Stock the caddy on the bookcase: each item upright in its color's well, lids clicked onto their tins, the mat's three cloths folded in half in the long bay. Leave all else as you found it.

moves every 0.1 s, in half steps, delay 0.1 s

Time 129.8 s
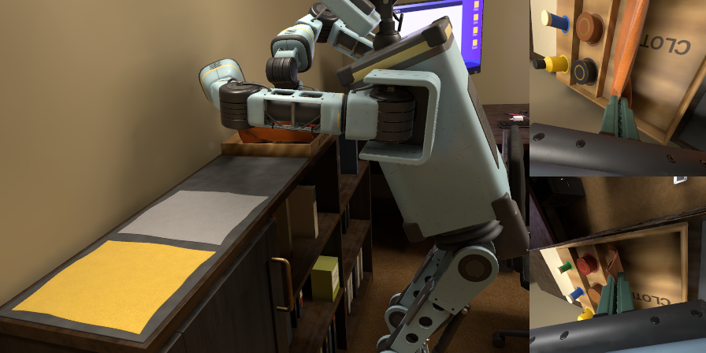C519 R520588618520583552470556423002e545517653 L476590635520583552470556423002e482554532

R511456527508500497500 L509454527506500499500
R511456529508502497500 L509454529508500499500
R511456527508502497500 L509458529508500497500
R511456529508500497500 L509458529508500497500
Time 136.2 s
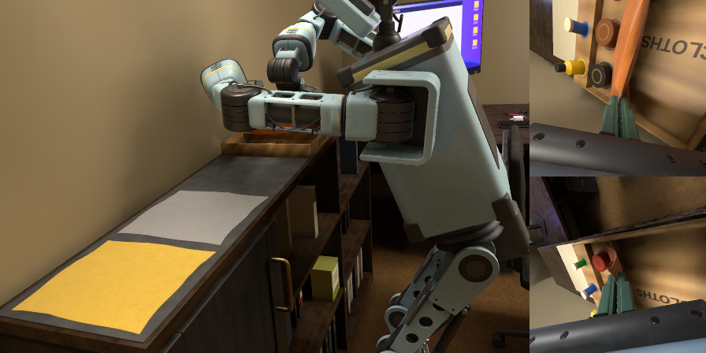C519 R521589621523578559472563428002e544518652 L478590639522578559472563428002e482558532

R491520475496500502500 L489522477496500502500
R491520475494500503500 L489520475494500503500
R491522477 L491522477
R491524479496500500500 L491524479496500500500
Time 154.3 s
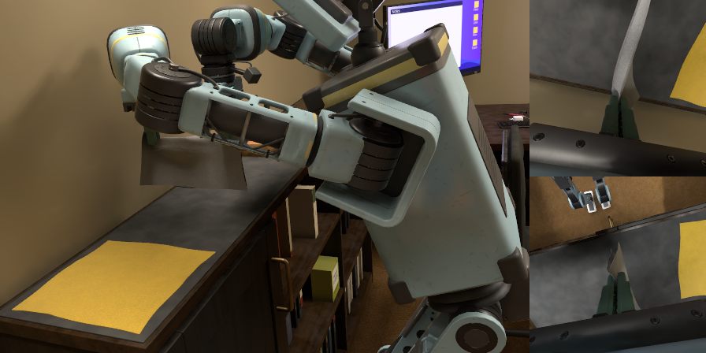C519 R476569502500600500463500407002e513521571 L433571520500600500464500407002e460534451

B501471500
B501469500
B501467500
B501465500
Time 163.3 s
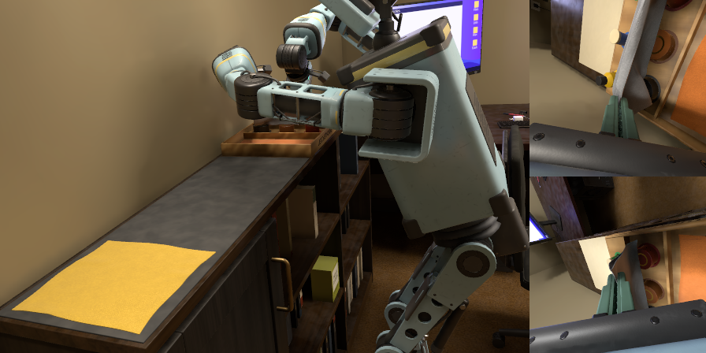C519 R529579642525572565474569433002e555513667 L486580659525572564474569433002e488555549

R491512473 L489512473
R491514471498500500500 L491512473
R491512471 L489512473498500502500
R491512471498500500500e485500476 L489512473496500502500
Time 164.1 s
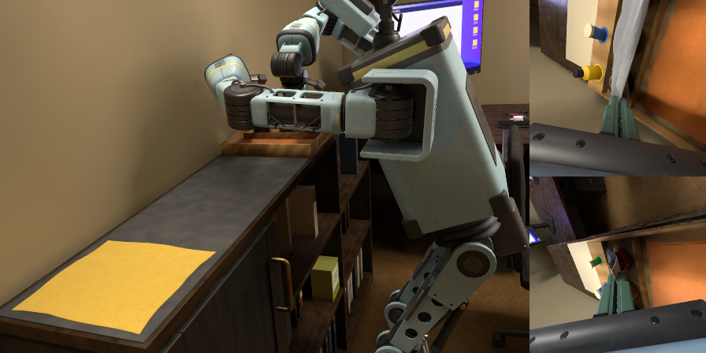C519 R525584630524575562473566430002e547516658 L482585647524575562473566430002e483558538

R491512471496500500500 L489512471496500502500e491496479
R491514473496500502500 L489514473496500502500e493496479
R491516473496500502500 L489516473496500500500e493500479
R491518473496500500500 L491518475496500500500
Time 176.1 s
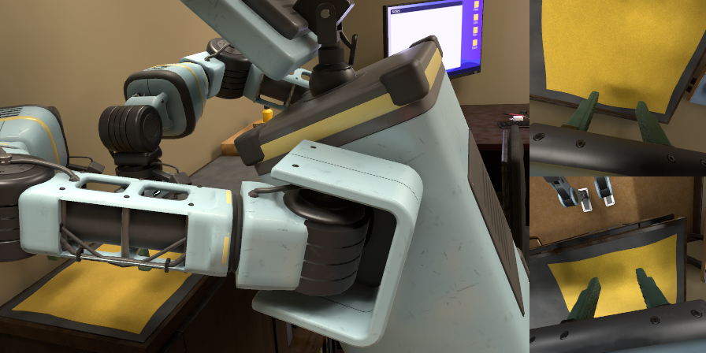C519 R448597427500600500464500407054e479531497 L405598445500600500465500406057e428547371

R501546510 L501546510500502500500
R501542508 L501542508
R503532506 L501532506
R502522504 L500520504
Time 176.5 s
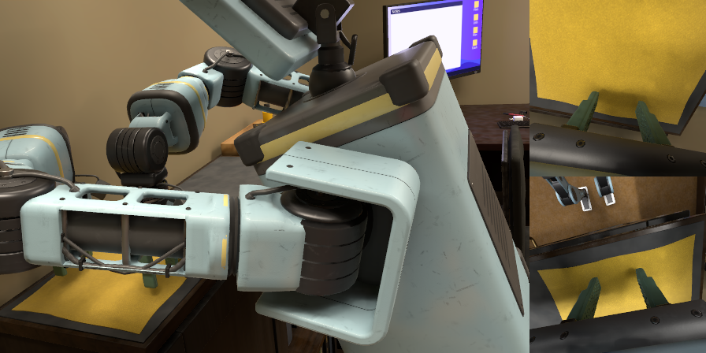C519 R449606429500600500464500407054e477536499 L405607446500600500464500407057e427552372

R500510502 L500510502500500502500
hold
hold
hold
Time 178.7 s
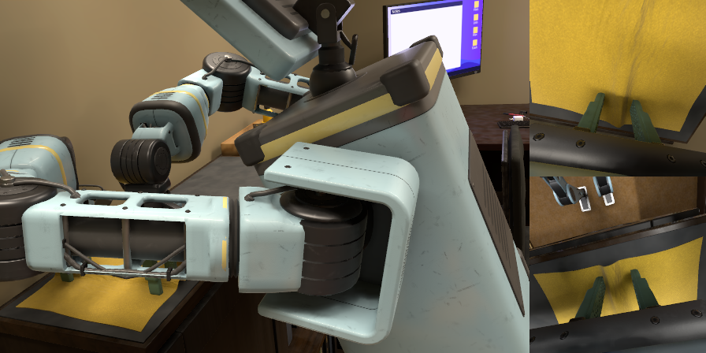C519 R449609429500600499464499407035e477537499 L405610447500600500464500407034e427553372

R500508502500500500497 L500506500500500500497
hold
R500506502502500500496 L500506500500500500497
hold
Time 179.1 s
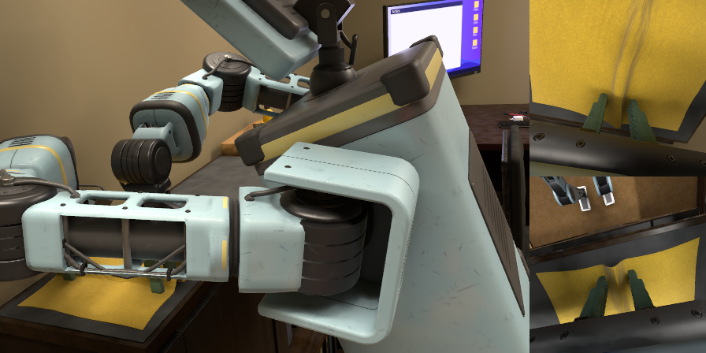C519 R449609429500600499464499407028e477537499 L405610447499600500464500407029e427553372

L500508500500500498497
hold
R500508502500500498494 L500506500500500500496
hold
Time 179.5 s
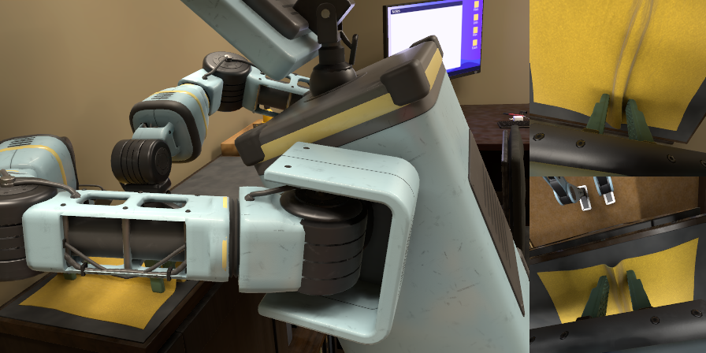C519 R449609429500600500464500407023e477537499 L405610447500600500464500407023e427553372

R500506502500500500494 L500508500500500500494
hold
R500506502502500500494 L500506500500500498494
hold
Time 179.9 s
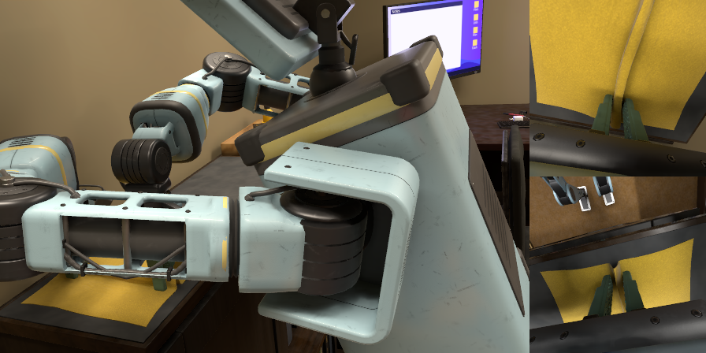C519 R449609429500600499464499407012e477537499 L405610447499600500464500407012e427553372

R500508500500500500496 L500508502500500500496
hold
R500506502500500500495 L500508502500500500495
L500508500500500500495
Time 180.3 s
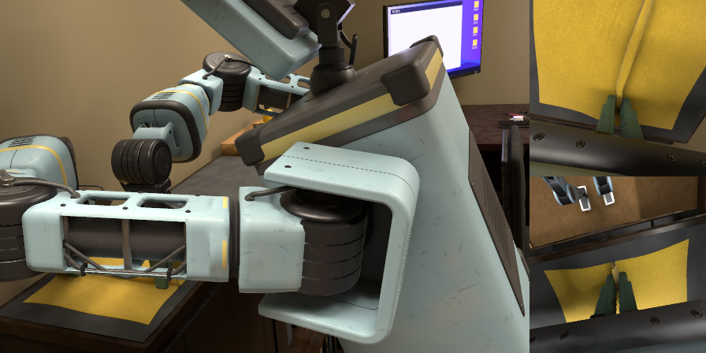C519 R449609429499600499464499407002e477537499 L405610447499600500464500407008e427553372

hold
hold
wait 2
R500496500 L500496500
R500482500502500498500 L500482500
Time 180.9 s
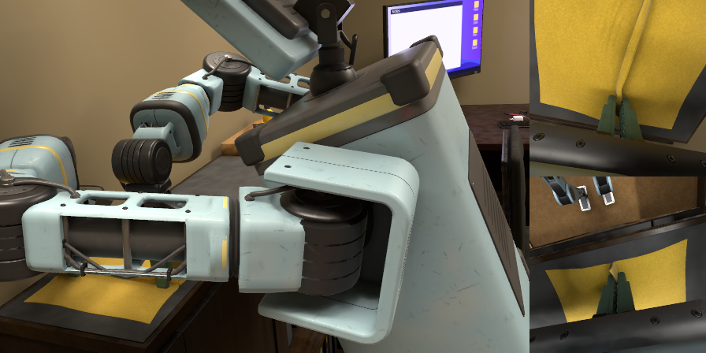C519 R449609429500600500464499407002e477537499 L405610447500600500464500407008e427553372

R500462500 L500462502
R500448500 L500448500
R500442500 L500442500500502498500
R500440498 L500440500
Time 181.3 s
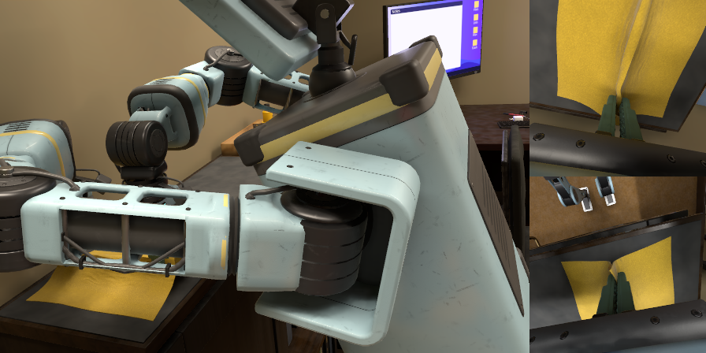C519 R449598429500600500464500407002e479533500 L405599447500600500464500407008e428549372

R500440498e514468496 L500442500
R500442500 L500442500
R500442500 L500442500e509466507
R500440500 L500442500
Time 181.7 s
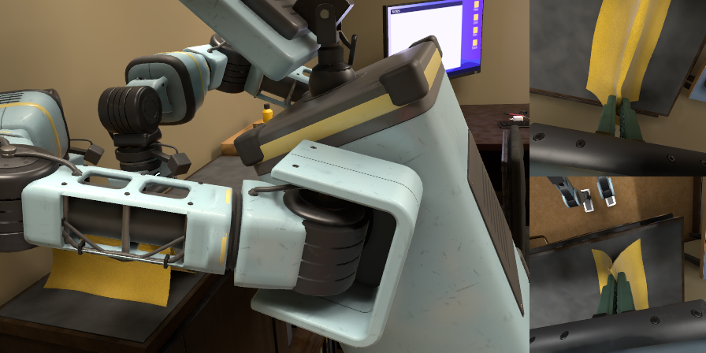C519 R449586429500600500464500407002e481527499 L405587447500600500463500407008e429543374

R500440500 L500440500
R500444500 L500444500
R498444498 L500444502
R500450498 L500450500
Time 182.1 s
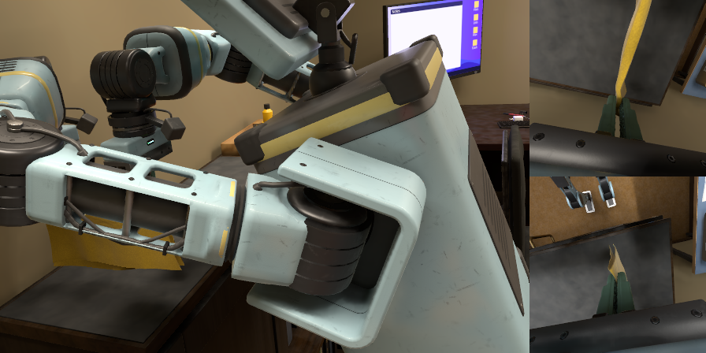C519 R449573429500600500464500407002e484522498 L405574447500600500463500407008e431537376

R500462500 L500462500
R500476500 L500476500
R500488500 L500490500
hold
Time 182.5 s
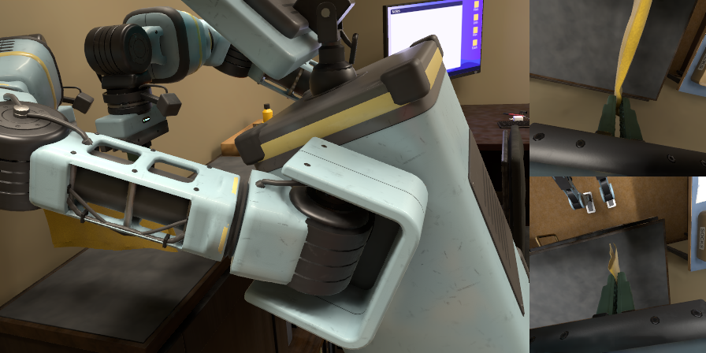C519 R449567429500600500464500407002e485520497 L405568447500600500463500407008e432534377

hold
hold
hold
hold
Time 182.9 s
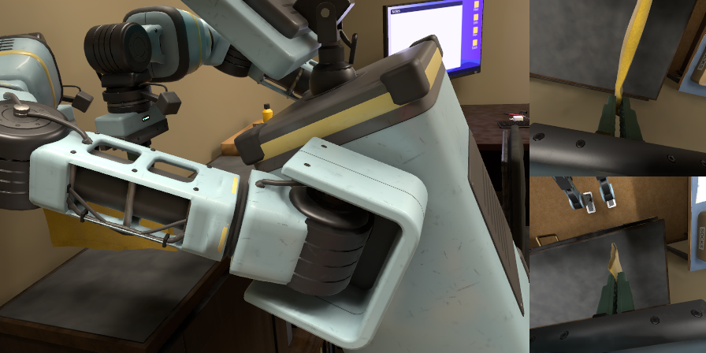C519 R449567429500600500464500407002e485520497 L405568447500600500463500407008e432534377

hold
hold
hold
hold
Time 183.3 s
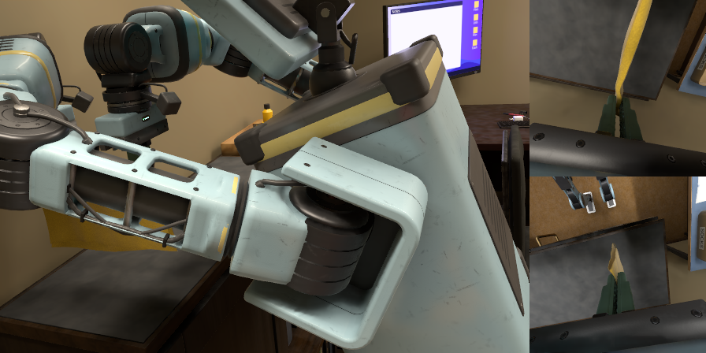C519 R449567429500600500464500407002e485520497 L405568447500600500463500407008e432534377

hold
hold
hold
hold
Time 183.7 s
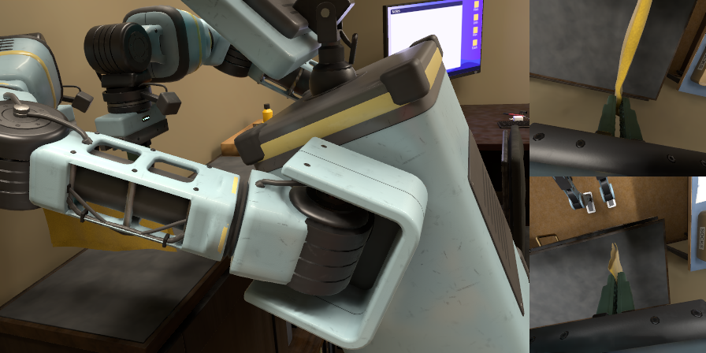C519 R449567429500600500464500407002e485520497 L405568447500600500463500407008e432534377

hold
hold
hold
hold
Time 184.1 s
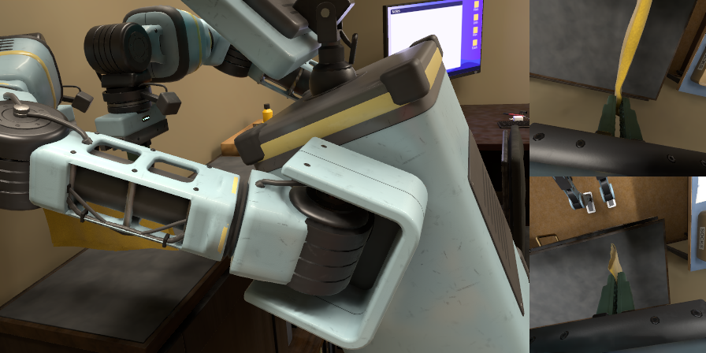C519 R449567429500600500464500407002e485520497 L405568447500600500463500407008e432534377

hold
hold
hold
hold
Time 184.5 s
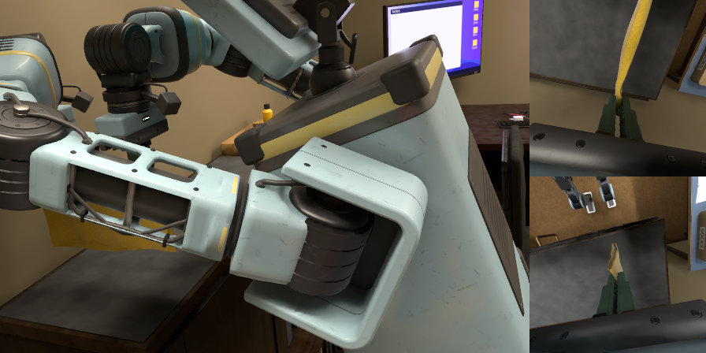C519 R449567429500600500464500407002e485520497 L405568447500600500463500407008e432534377

B500498500
B500496500
B500494500
B500492500
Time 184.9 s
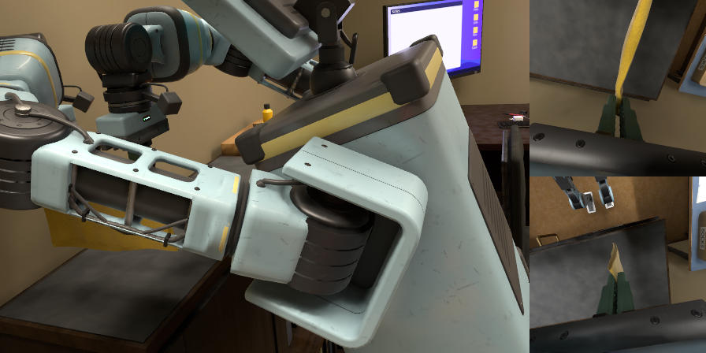C519 R449567430500600500464500407002e485520498 L406568448500600500463500407008e432534379

B500489500
B500486500
B500484500
B500483500
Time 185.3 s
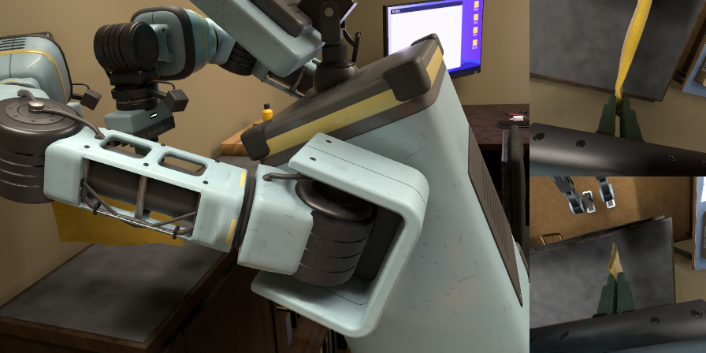C519 R451567436500600500464500407002e487520503 L408568453500600500463500407008e434534384

B500480500
B500478500
B501476500
B501474499
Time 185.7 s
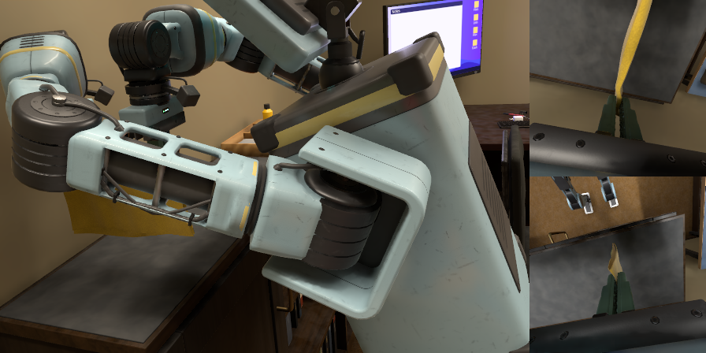C519 R455567444500600500464500407002e490520512 L411568462500600500463500407008e438534392

B500472499
B500470500
B500469500
B500467500
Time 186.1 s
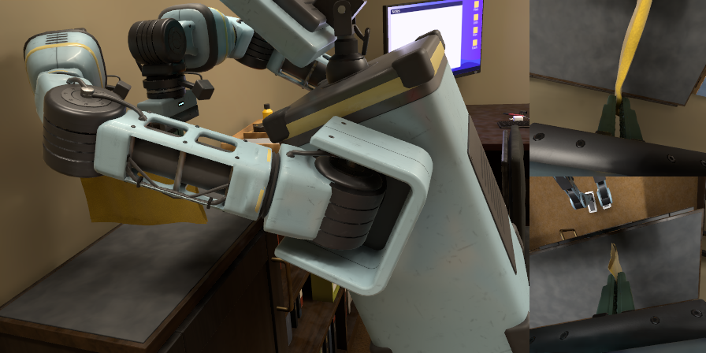C519 R459567456500600500464500407002e495520524 L416568474500600500463500407008e442534405

B500466500
B501465500
B501464500
B500463500
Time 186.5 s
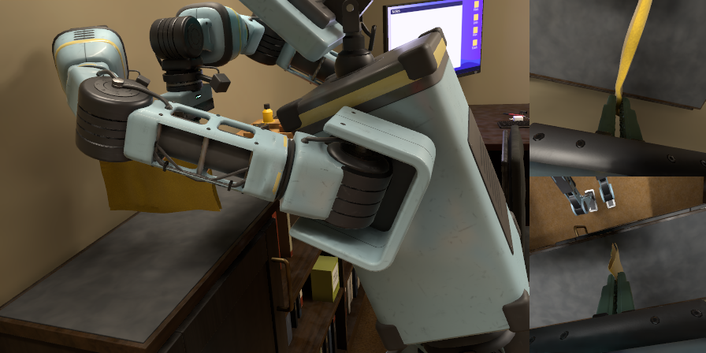C519 R464567471500600500464500407002e500520538 L421568489500600500463500407008e447534419

B500462500
B500461499
B500460499
B500459500
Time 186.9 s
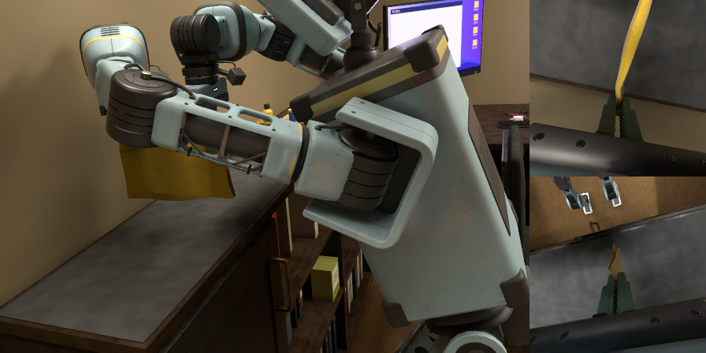C519 R470567486500600500464500407002e507520554 L427568504500600500463500407008e453534435

B501460500
B501460500
B500459500
B500459500
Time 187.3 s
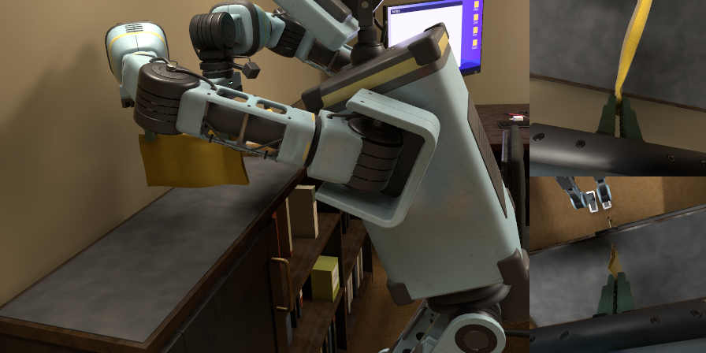C519 R476567503500600500464500407002e513520570 L433568521500600500463500407008e460534451

B500460500
B501461500
B501461500
B500462499
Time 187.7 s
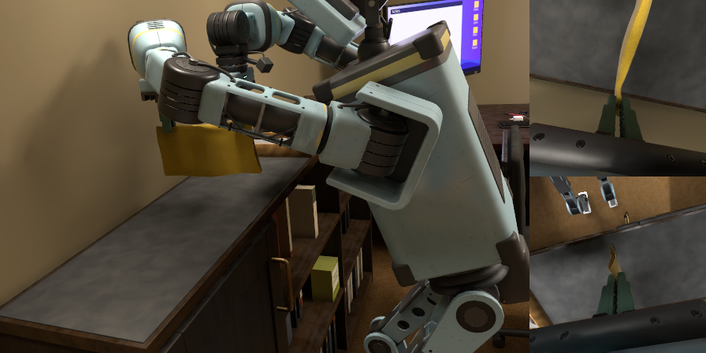C519 R483567519500600500464500407002e519520586 L439568537500600500463500407008e466534467

B500462499
B500463500
B500465500
B500466500
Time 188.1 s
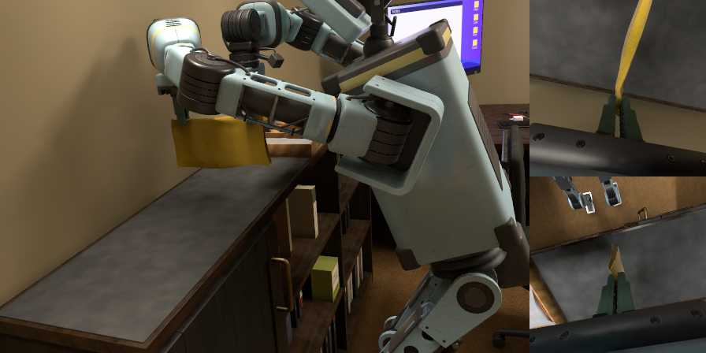C519 R489567534500600500464500407002e525520601 L446568552500600500463500407008e472534482

B501467500
B501469500
B500470500
B500472500
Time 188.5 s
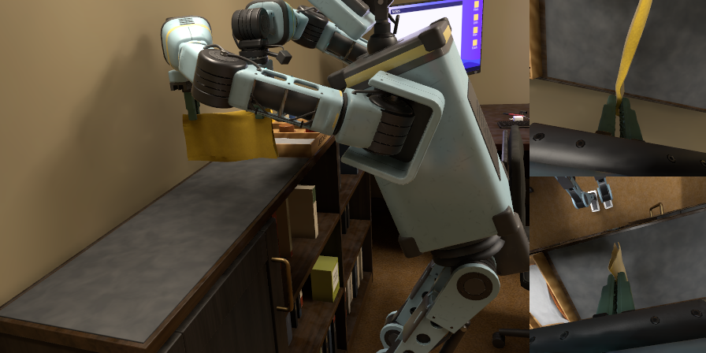C519 R493567547500600500463500407002e530520614 L450568565500600500463500407008e476534495

B500474500
B500476499
B500478499
B500480500
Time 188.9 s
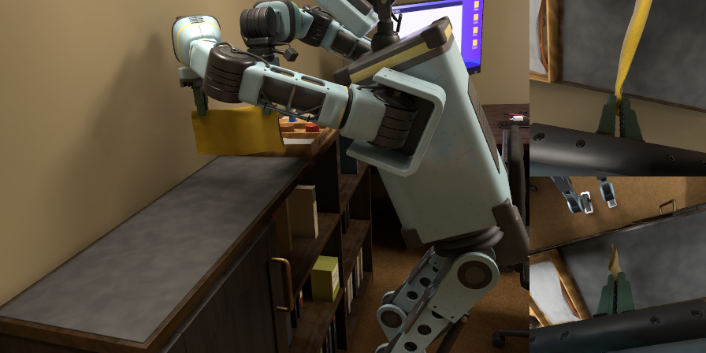C519 R497567557500600500463500407002e534520624 L454568575500600500463500407008e480534505

B500483500
B500485500
B500487500
B501489500
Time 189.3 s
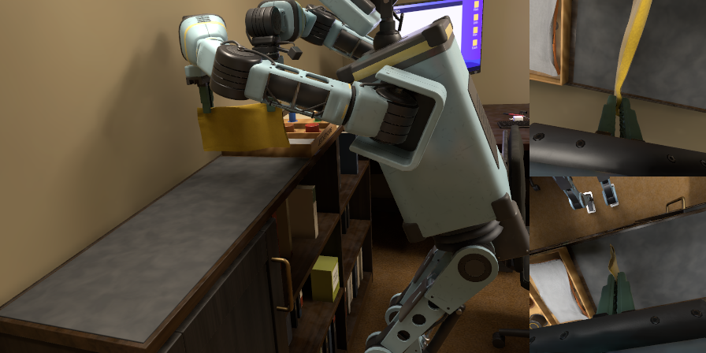C519 R500567563500600500463500407002e536520630 L457568581500600500463500407008e483534511

B501491500
B500493500
hold
hold
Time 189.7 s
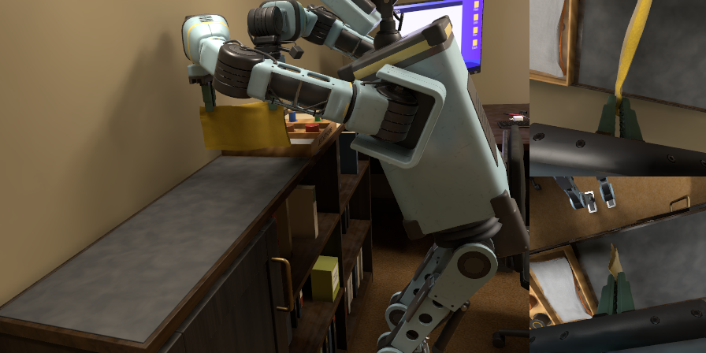C519 R501567566500600500463500407002e537520633 L458568584500600500463500407008e484534514

hold
hold
hold
hold
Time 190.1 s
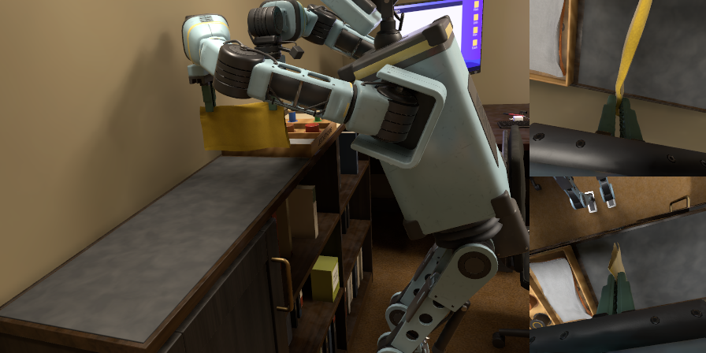C519 R501567566500600500463500407002e537520633 L457568584500600500463500407008e484534514

hold
hold
hold
hold
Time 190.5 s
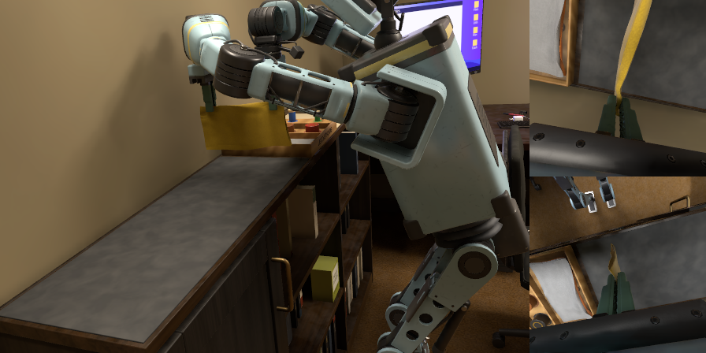C519 R501567566500600500463500407002e537520633 L458568584500600500463500407008e484534514

hold
hold
hold
hold
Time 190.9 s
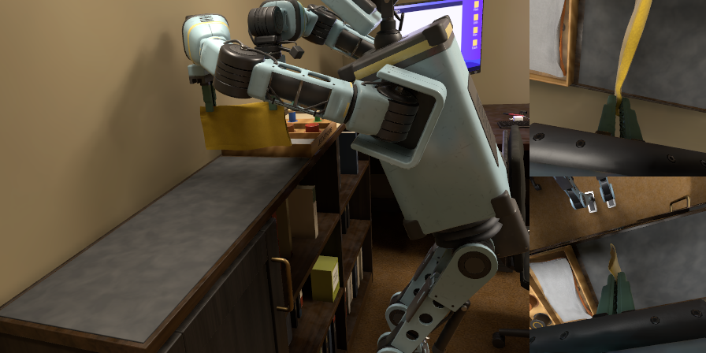C519 R501567566500600500463500407002e537520633 L458568584500600500463500407008e484534514

R503500512504500500500 L503500512504500500500
R509500527508500497500 L509500527508500497500
R517500544511500495500 L515502545511500495500
R521502558513500494500 L521502558513500494500
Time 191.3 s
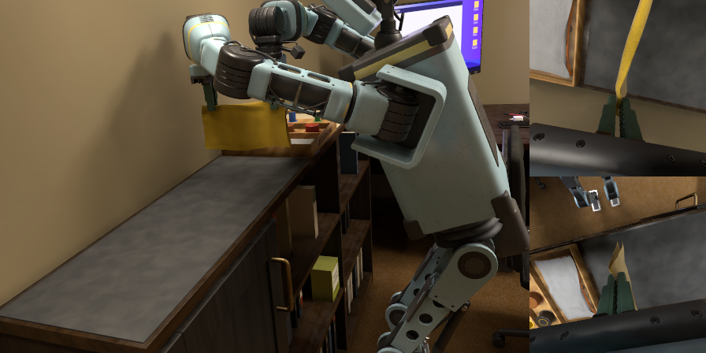C519 R503567571502600505463506407002e538519636 L459568589503600505463506407008e484535516

R524502566515500494500 L524502564515500494500
R524500566517500492500e514490533 L522500566517500494500
R524500564519500492500e515488528 L522500566517500494500
R524500564519500494500e516490530 L524502564517500494500
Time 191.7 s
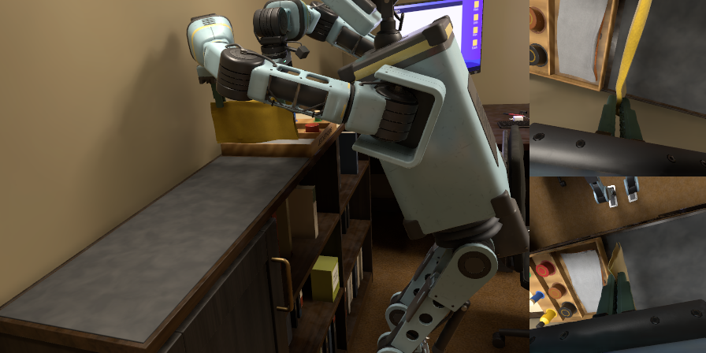C519 R508567585507598517464519409002e541518643 L465568603507598517464518409008e484537524

R524500566517500494500e516492532 L524500564517498494500
R524500566517500492500e516492532 L522500564517498494500
R524500566517500492500e519486528 L522500566517500494500
R522500566517500494500e529474523 L522500566517500494500
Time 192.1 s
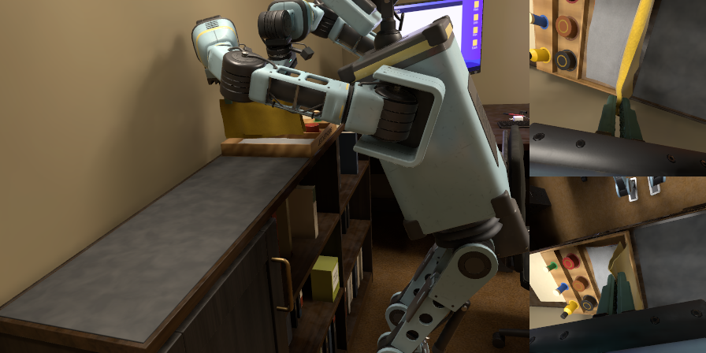C519 R513567599512595530465532412002e545515650 L470568617512595530466532412008e485539530

R524502566517500494500e529478523 L522502564517500494500
R524498564517500494500e523486525 L524498564518500496500
R524498564517498492500e519494528 L524498564517500494500
R522498566517500492500 L522500566517500494500
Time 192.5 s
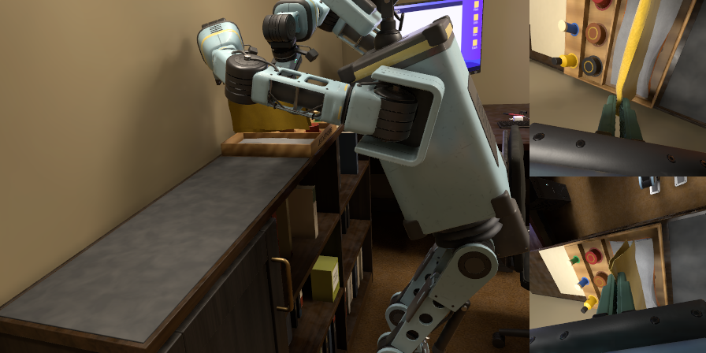C519 R518567613516590541468544416002e550512656 L475568631516590541467544416008e486542537

R522502566517500494500 L522504566517500494500e510514533
R524500564517500494500e527484523 L524498566517500494500e512508531
R525502561517500494500e534476516 L524502564517498494500
R525502561515500494500e531484521 L521504562515498494500
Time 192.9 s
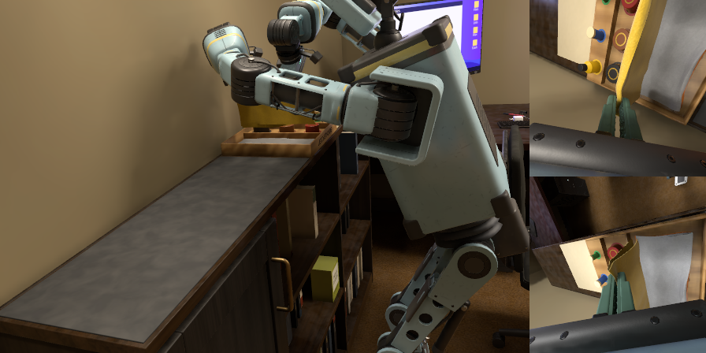C519 R524568627520583552470556423002e556509661 L480569645520583552470556423008e489545545

R524504564515500494500e523496527 L522504564516500496500
R524504566515500494500e522502530 L522504566516500496500
R521506560515500494500e519504528 L521506560515500494500
R520504552513500494500 L520504552513500494500
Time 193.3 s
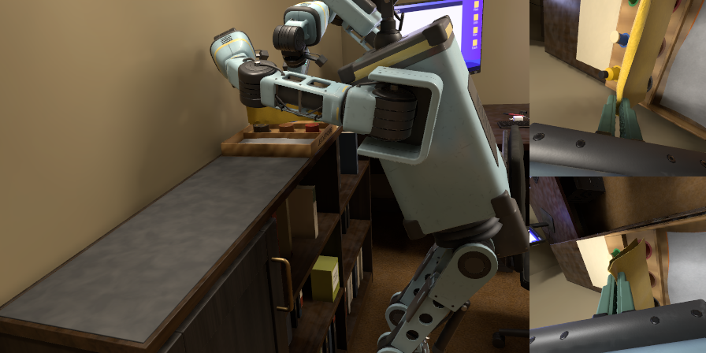C519 R529569641523576561473565429002e561509667 L485570659524576561473565429008e493548553

R515500539509500495500 L515500539510500497500
R511500525506500497500 L509502527506500499500
R505500511504500500500 L504500514504500500500
hold
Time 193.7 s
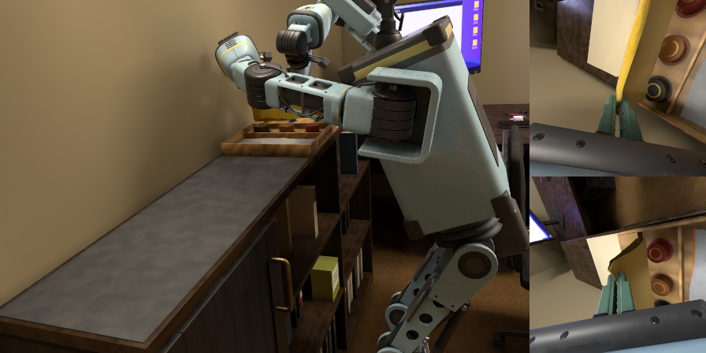C519 R531569647525572565474569433002e563510670 L488570665525572565474569433008e496550558

hold
hold
hold
hold
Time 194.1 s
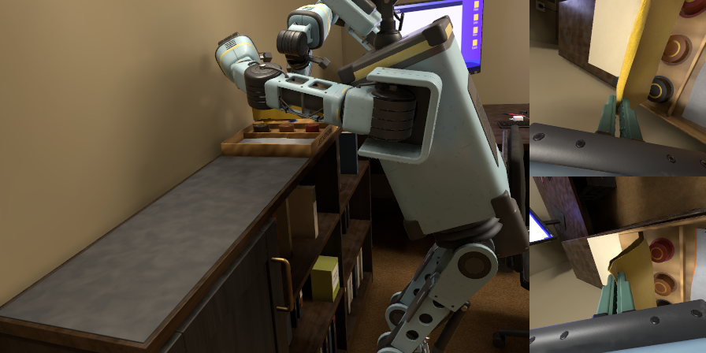C519 R531569647525572565474569433002e563510670 L488570665525572565474570433007e496550557

hold
R500500500
hold
hold
hold
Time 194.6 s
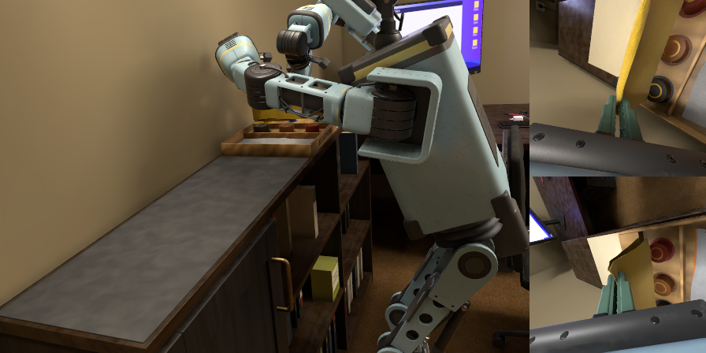C519 R531569647525572565474569433002e563510670 L488570665525572565474570433007e496550557

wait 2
R500506500 L500506498
R500512498 L498512496
R500518496 L497520494
R497524494 L497526492
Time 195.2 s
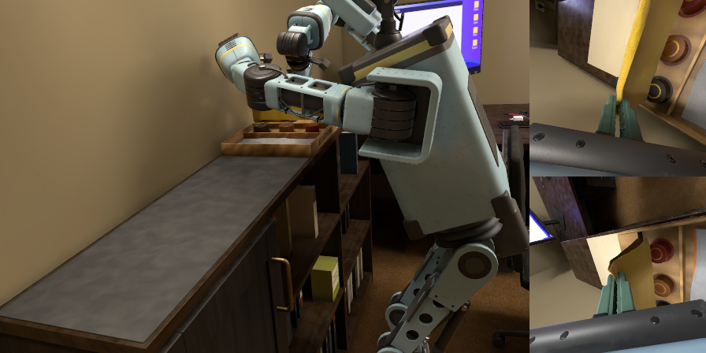C519 R531571647525572565474569433002e562511670 L488572664525572565474570433007e495551556

R497528492 L497530490
R497528490 L495528489
R494524485 L492524483
R493520479 L491520479
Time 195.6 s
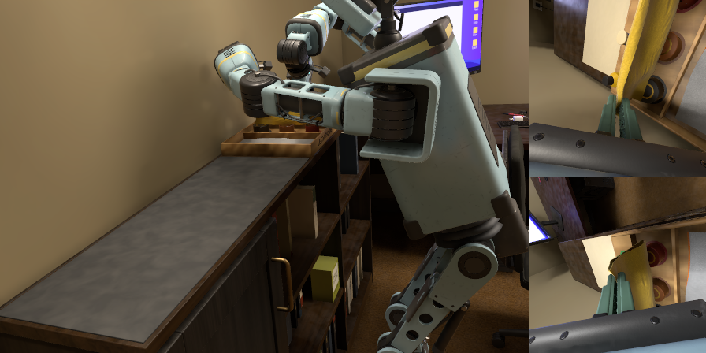C519 R530576645525572565474569433002e558513669 L487578662525572565474570433007e492555552

R491516475 L491516475498500500500
R491514473498500500500 L491514475
R491512475 L491512475498500502500e485500476
R491512475 L491512475e487500471
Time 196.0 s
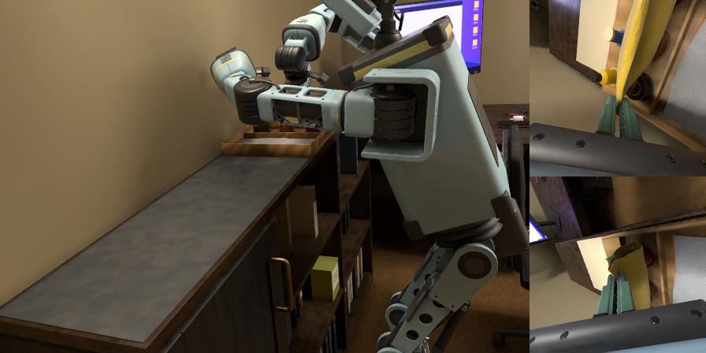C519 R528580640525573564474569432002e554514665 L485581657525572564474569432007e488557547

R491512473498500500500e485498474 L489510473498500500500e489502473
R489512471e490486467 L489512471498500500500
R489512473498500500500e494484464 L491514471496500500500
R491510473496500502500e493490471 L489510473
